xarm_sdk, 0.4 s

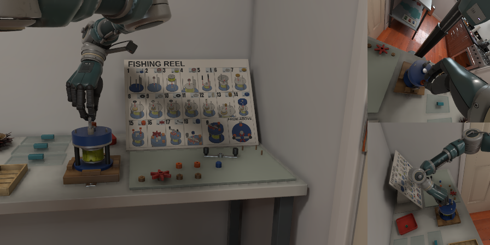R 543 -211 145, 0 0 -100, -96 29 0, 3, tips 13 38 124, 21 57 125, 4 55 126, -10 40 66, -21 40 59. Base. Camera -369 -321 361, 96 -14 -26, -14 -99 1
arm.set_servo_cartesian([543.3, -211.4, 145.0, -179.7, 0.0, -106.9])
arm.set_gripper_position(27)
arm.move_thumb(13.2, 38.3, 123.9)
arm.move_index(20.9, 57.2, 125.4)
arm.move_middle(3.7, 55.5, 125.6)
arm.move_ring(-9.8, 40.2, 65.9)
arm.move_little(-21.1, 39.6, 59.1)
base.move(0.0, 0.0, 0.0)

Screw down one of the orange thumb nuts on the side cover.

arm.set_servo_cartesian([544.1, -212.7, 142.5, -180.0, -0.6, -83.5])
arm.set_gripper_position(26)
arm.move_thumb(13.4, 39.1, 124.0)
arm.move_index(20.9, 57.1, 125.4)
arm.move_middle(3.6, 55.7, 125.7)
arm.move_ring(-9.9, 40.2, 65.2)
arm.move_little(-20.9, 39.6, 59.1)
